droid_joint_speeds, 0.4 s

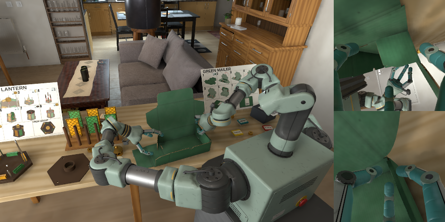R joints 110 18 -118 130 -161 101 64, 508 -74 897, 70 -7 -71, -66 -44 -61, 28, tips 0 -22 146, 19 11 147, -19 11 146. L joints 77 48 -82 72 -70 93 -12, 529 192 869, -18 -81 -56, 98 -8 -20, 110, tips 0 63 147, 54 -32 147, -54 -32 147. Torso joints 265. Base. Camera -227 502 1605, 74 -37 -56, -44 -90 1

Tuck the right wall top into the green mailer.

[-0.01, -0.21, -0.43, -0.10, -0.10, -0.31, 0.48, 0.81, 0.000, 0.000, 0.000, -0.001, -0.003, 0.000, 0.003, 0.000, 0.000, -0.01, 0.00, 0.00, 0.00, 0.00, 0.00, 0.00, 0.22, 0.000, 0.000, 0.000, 0.000, 0.000, 0.000, 0.000, 0.000, 0.000, 0.004, 0.000, 0.000, 0.000]
